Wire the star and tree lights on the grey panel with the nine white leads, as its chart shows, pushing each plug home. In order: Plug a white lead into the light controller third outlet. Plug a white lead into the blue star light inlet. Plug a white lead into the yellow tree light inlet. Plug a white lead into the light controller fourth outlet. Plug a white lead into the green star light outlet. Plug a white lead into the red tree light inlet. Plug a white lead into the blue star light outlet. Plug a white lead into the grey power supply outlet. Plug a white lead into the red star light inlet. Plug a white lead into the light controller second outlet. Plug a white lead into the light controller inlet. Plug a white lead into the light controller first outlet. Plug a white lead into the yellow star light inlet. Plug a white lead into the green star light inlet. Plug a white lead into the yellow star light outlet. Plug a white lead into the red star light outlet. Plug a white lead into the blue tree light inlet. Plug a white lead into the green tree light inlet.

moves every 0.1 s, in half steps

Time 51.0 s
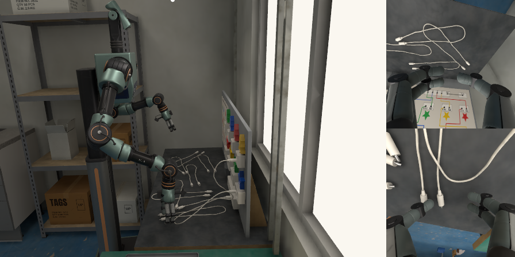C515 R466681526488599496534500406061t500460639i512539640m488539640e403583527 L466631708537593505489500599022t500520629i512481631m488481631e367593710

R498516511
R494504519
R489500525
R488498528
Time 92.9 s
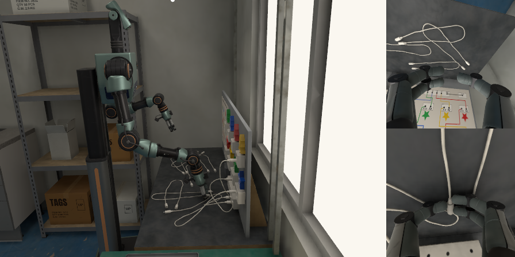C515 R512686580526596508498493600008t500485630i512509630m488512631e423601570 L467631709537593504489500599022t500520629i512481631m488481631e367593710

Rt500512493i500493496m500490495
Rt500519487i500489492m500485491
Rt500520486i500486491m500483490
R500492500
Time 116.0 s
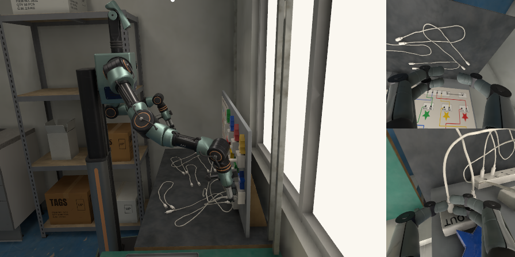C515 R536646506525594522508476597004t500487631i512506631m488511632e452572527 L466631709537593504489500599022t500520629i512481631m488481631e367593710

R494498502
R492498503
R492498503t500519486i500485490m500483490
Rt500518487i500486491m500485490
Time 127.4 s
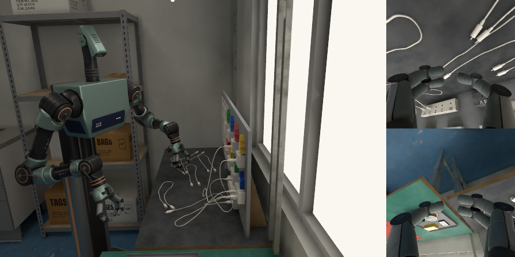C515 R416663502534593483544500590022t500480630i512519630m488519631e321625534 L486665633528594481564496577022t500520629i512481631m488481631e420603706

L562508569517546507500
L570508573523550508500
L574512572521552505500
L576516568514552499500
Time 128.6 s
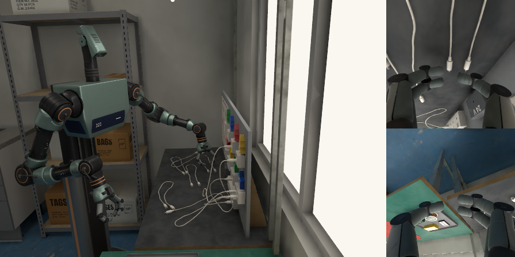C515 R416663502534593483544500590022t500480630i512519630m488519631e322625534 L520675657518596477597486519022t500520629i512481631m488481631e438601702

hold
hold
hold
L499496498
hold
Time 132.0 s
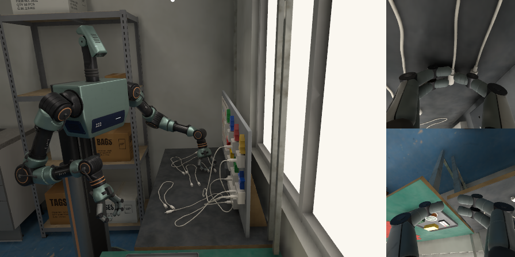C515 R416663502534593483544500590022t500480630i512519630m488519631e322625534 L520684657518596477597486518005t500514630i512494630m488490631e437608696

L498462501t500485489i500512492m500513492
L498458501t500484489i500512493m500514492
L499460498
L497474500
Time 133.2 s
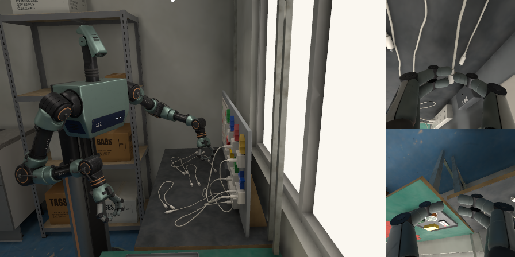C515 R416663502534593483544500590022t500480630i512519630m488519631e322625534 L520665656521596481590489541004t500513630i512494631m488491630e440594706

L501438470494436505500t500483488i500513491m500514492
L503462456494434505500t500481486i500515490m500516491
L506492444492432503500t500479485i500516489m500517490
L507518441494432502500
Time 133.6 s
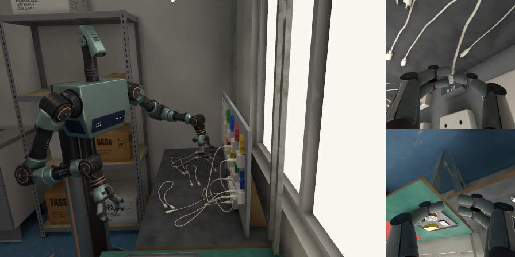C515 R416663502534593483544500590022t500480630i512519630m488519631e322625534 L521660648526596487563494578004t500514631i512494631m488491630e442598703

L507536441494432502500t500482487i500513491m500514492
L507542445494432502500t500482487
L510548446494434499500t500483488i500513492m500514493
L516548444494438499500t500482487i500514491m500515492
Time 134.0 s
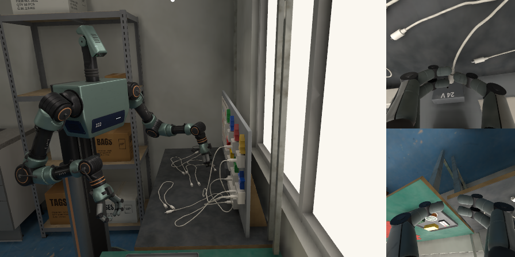C515 R416663502534593483544500590022t500480630i512519630m488519631e322625534 L523667638529596495526498597004t500513631i512494631m488491630e438619681

L523540454496450498500
L529526469497464500500i500513491
L519514486499480498500t500480486i500514490
L508504497t500481486
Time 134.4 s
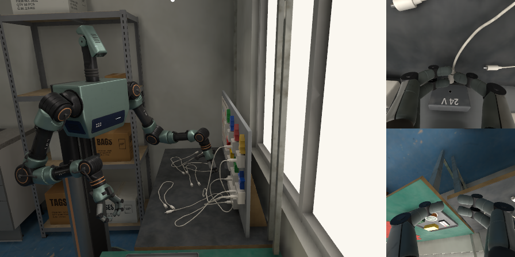C515 R416663501534593484544500590022t500480630i512519630m488519631e322625534 L529674631529596500499500600004t500514631i512494632m488491631e440625665

Lt500482487i500513491
Lm500514492
hold
hold
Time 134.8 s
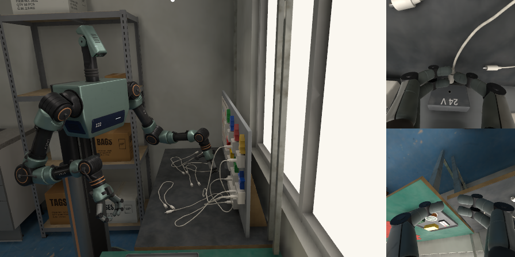C515 R416663502534593483544500590022t500480630i512519630m488519631e321624534 L529674631530595501499500600004t500514632i512494632m488491631e440625665

L510496500500498493500
L523494501499498488500
L527496500
L524496500
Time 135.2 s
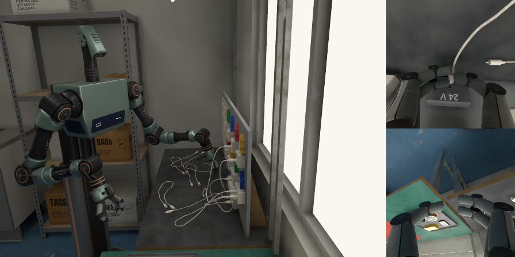C515 R416663502534593483544500590022t500480630i512519630m488519631e321625534 L533674631535594500498500600004t500514632i512494632m488491631e441625665

L519496499
L514498499
L512498499
L512496499
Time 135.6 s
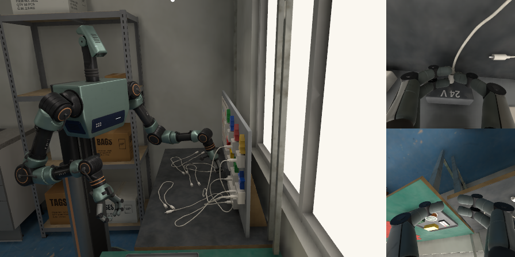C515 R416663502534593484544500590022t500480630i512519630m488519631e321625534 L536674631535594501498500600001t500513631i512493632m488496628e443625663

L513496501
L516494498500500497500t500482487i500518488m500507497
L516492496t500481486i500520487m500507497
L519492496t500479484i500521485m500508496
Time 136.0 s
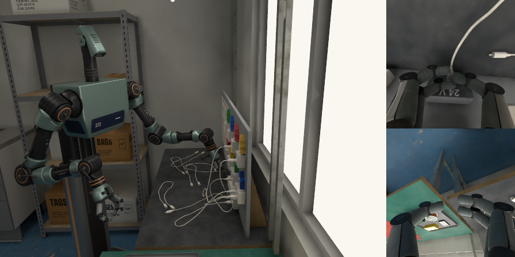C515 R415663502534593483544500590022t500480630i512519630m488519631e322625534 L538674631534594501497500600000t500511630i512492633m488502626e445624662

L521492495499500498500
L519494496i500522485
Lm500507495
hold
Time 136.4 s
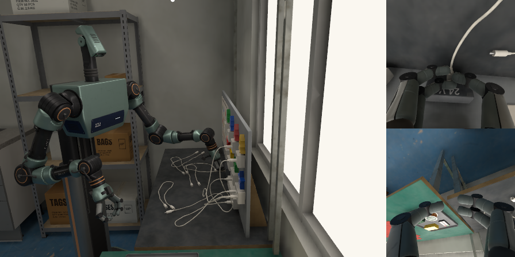C515 R415663502534593483544500590022t500480630i512519630m488519631e322625534 L539673632534594501497500600000t500511630i512492633m488504626e446624661

hold
L506496498
L499498498
L494498499
L492500499
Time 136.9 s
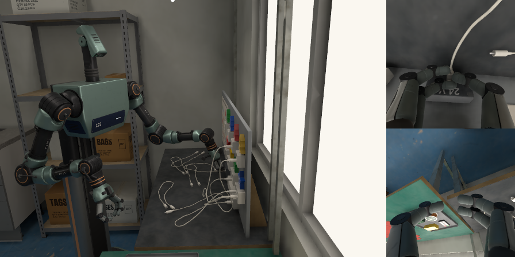C515 R416663502534593483544500590022t500480630i512519630m488519631e322625534 L539673632535594501497500600000t500511630i512491633m488504626e445624662

hold
hold
hold
L496498498
L499496498t500479483i500521486
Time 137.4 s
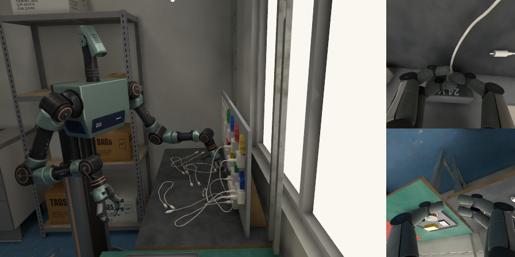C515 R416663502534593483544500590022t500480630i512519630m488519631e321624534 L539674632535594501497500600000t500510630i512491633m488504626e445624662

Lt500485489i500515489m500500499
Lt500498496i500501495m500488503
Lt500508499i500491497m500479505
Lt500510499i500490497m500481504
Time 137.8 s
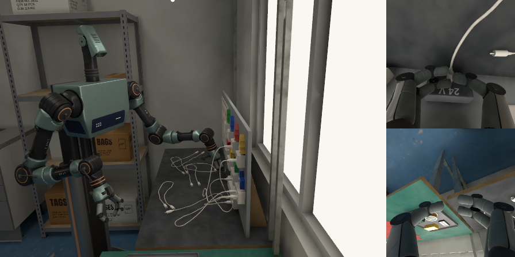C515 R416663502534593483544500590022t500480630i512519630m488519631e321624534 L539673631535594501497500600008t500514629i512488630m488491629e445624662

Lt500511500i500490499m500486502
Lt500505500i500495500
Lt500501500m500497500
Li500500501
hold
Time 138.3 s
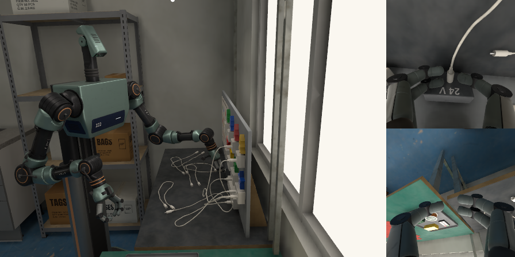C515 R416663502534593484544500590022t500480630i512519630m488519631e321624534 L539673631535594501497500600023t500520629i512481631m488481630e445624662

hold
hold
L481484501500512500500
L462470502498528501500
L444464504497544502500
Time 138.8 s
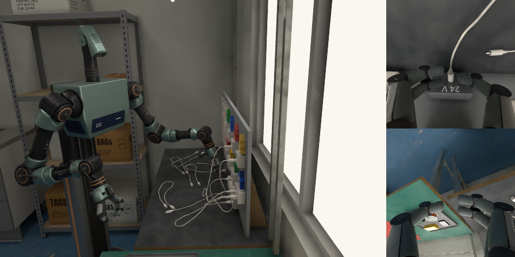C515 R416663502534593484544500590022t500480630i512519630m488519631e321625534 L534670631534594496510501600023t500520629i512481631m488481630e443624667

L432468505496556505500
L428476500496564508500
L431482493496568508500
L440490482496568508500
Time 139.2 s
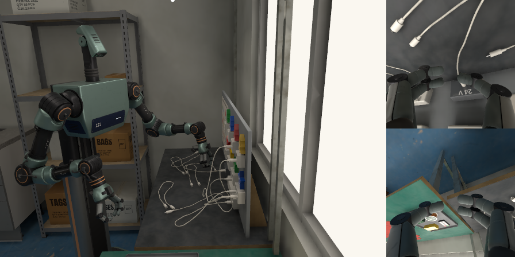C515 R416663502534593483544500590022t500480630i512519630m488519631e321625534 L520666631525595480552504585023t500520629i512481631m488481630e438618682

L443496472496568508500
L449500460499568508500
L452504451500568507500
L456512446500566507500
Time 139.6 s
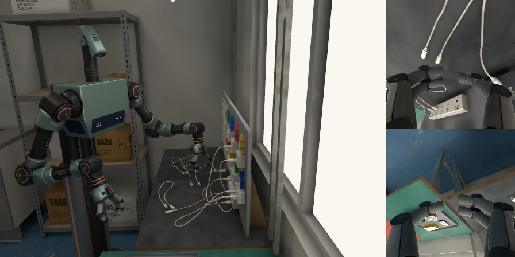C515 R416663502534593483544500590022t500480630i512519630m488519631e322625534 L509666622508596472585508552023t500520629i512481631m488481630e437619681

L460524448500562507500
L470536462502550506500
L483542480502536503500
L491528491501520502500
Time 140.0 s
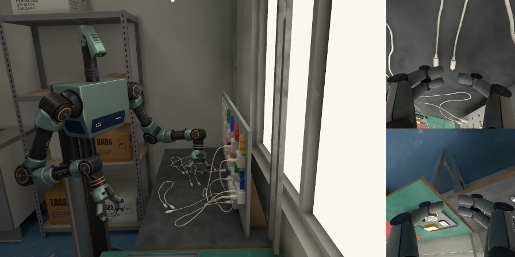C515 R416663502534593484544500590022t500480630i512519630m488519631e322625534 L504674615495596472597511522023t500520629i512481631m488481630e437625669

L496510498
hold
hold
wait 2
L501498502
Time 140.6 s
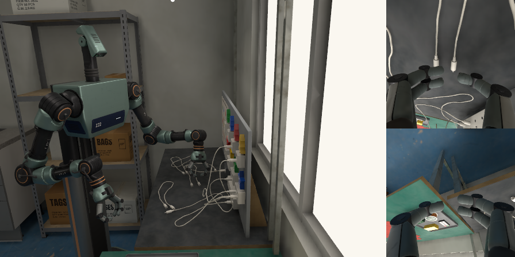C515 R416663502534593484544500590022t500480630i512519630m488519631e322625534 L504675615495596472597512521023t500520629i512481631m488481630e437626668

hold
hold
hold
L497518500
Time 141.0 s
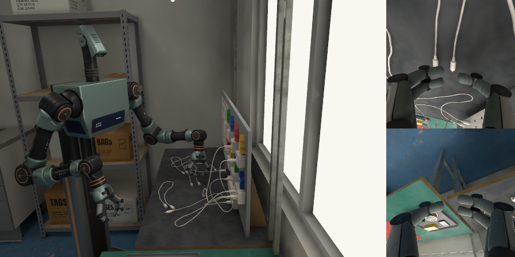C515 R416663502534593484544500590022t500480630i512519630m488519631e322625534 L504675615495596472597512521023t500520629i512481631m488481630e437626668

L497538500
L497546500502498499500
L497540500
L497528500
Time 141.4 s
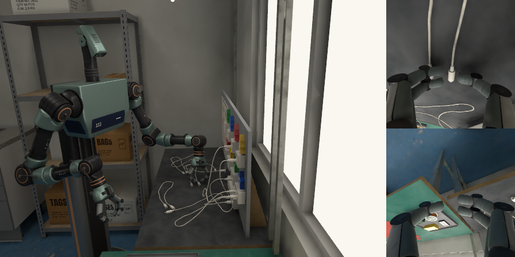C515 R416663502534593484544500590022t500480630i512519630m488519631e322625534 L504684615495596473597511522023t500520629i512481631m488481630e435627665

L497518500
L499508498499500498500
hold
hold
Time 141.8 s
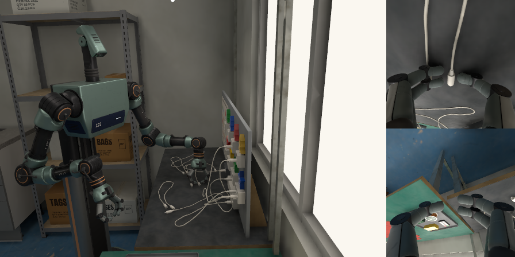C515 R416663502534593484544500590022t500480630i512519630m488519631e322625534 L504686615496596472597511522023t500520629i512481631m488481630e434628664

Lt500496500i500504500m500504500
Lt500495500i500505500
Li500505500m500504500
Lt500497500i500505500m500504500
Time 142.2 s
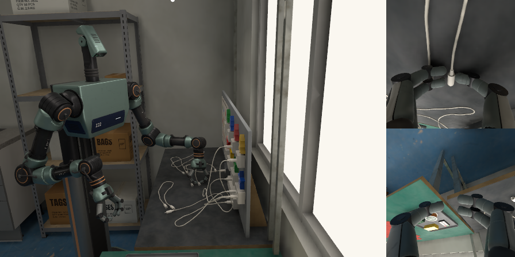C515 R416663502534593484544500590022t500480630i512519630m488519631e322625534 L504686615496596472597511522014t500516629i512485631m488485630e434628664

Lt500497500i500505500m500504500
Li500505500m500504500
Lt500497500i500505500m500505500
Lt500496500i500505500m500504500
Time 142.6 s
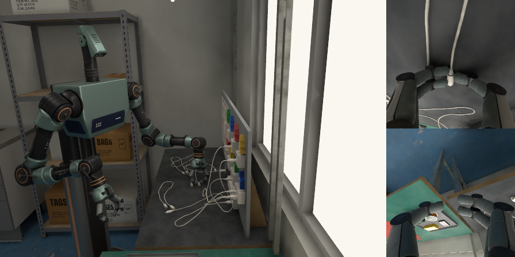C515 R416663502534593484544500590022t500480630i512519630m488519631e322625534 L504685615496596472597511522007t500513630i512490631m488489631e434628664

Lt500501500i500501500m500500501
L498500501t500494495i500505496m500505496
Lt500485489i500513492m500513492
Lt500480485i500517489m500517489
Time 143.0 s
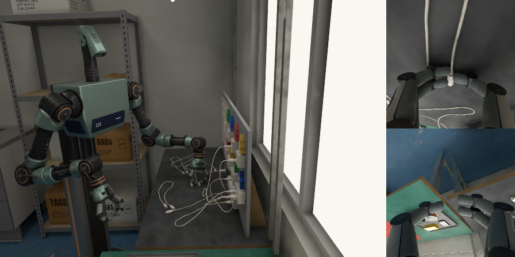C515 R416663502534593484544500590022t500480630i512519630m488519631e322625534 L504686615496596472597511522006t500513629i512492630m488489630e434628664

L498498501t500480486i500516490m500517490
L498492501
L498482501t500483488i500513492m500515492
L497470500t500485490i500511494m500514493
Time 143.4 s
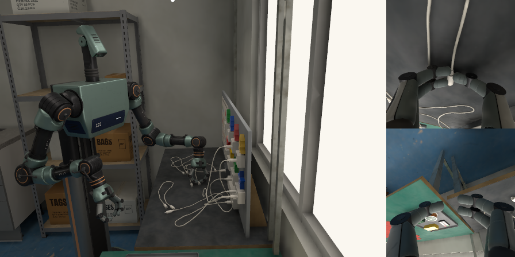C515 R416663502534593484544500590022t500480630i512519630m488519631e322625534 L504684615496596473597511522005t500512630i512493630m488489631e435627665

L497462500
L498460501
L498462501
L500474500
